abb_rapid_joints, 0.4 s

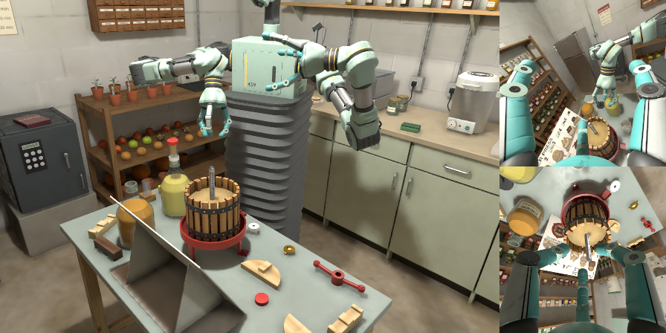R joints 85 25 -77 129 -152 118 163, 444 -30 377, 39 17 -90, 17 95 25, 47, tips 0 -31 147, 27 15 147, -27 16 147. L joints 54 37 0 104 -90 102 -139, 446 179 637, 4 -100 -7, -99 -5 10, 142, tips 0 82 147, 71 -41 147, -71 -41 147. Torso joints 493. Base. Camera 1430 562 806, -82 -37 -43, -42 91 2
T_ROB_R: MoveAbsJ [85.4,24.8,-77.1,129.0,-151.6,118.3,163.0], vmax, fine, tool0;
T_ROB_R: g_MoveTo 46.9;
T_ROB_R: Set_thumb [0.0,-31.4,146.8];
T_ROB_R: Set_index [27.3,15.4,146.7];
T_ROB_R: Set_middle [-27.4,15.8,146.6];
T_ROB_L: MoveAbsJ [54.4,36.7,0.3,104.4,-89.6,101.8,-139.5], vmax, fine, tool0;
T_ROB_L: g_MoveTo 142.1;
T_ROB_L: Set_thumb [0.0,82.0,146.6];
T_ROB_L: Set_index [71.1,-41.0,146.5];
T_ROB_L: Set_middle [-71.1,-41.0,146.5];
Set_torso [492.8];
Set_base [0.0,0.0,0.0];

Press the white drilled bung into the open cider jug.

T_ROB_R: MoveAbsJ [81.2,7.5,-86.6,116.0,-154.4,117.1,164.0], vmax, fine, tool0;
T_ROB_R: g_MoveTo 47.2;
T_ROB_R: Set_thumb [0.0,-32.0,147.2];
T_ROB_R: Set_index [27.8,15.8,146.9];
T_ROB_R: Set_middle [-26.9,15.7,146.9];
T_ROB_L: MoveAbsJ [54.4,36.7,0.3,104.5,-89.6,101.7,-139.4], vmax, fine, tool0;
Set_base [-0.1,0.0,0.0];
